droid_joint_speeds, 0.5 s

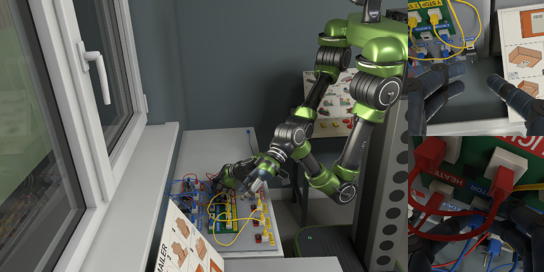R joints -49 45 46 116 95 121, 643 173 46, 54 -10 -84, -33 89 -32, 14, tips 0 -13 145, 12 22 146, -12 14 144. L joints 22 11 137 158 90 59, 533 416 224, 63 1 -78, 16 98 14, 23, tips 0 20 145, 12 -19 146, -12 -20 147. Torso joints 491. Base. Camera 586 1323 877, 6 -90 -44, -100 -3 -8

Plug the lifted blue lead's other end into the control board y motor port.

[-0.04, -0.09, 0.38, -0.03, 0.17, -0.25, 0.75, 0.000, -0.029, 0.009, 0.000, 0.000, 0.000, 0.000, 0.033, 0.014, -0.02, 0.02, 0.01, 0.03, 0.05, -0.09, 0.76, 0.000, 0.004, 0.000, 0.000, -0.004, 0.000, 0.000, -0.003, 0.000, 0.001, 0.000, 0.000, 0.000]
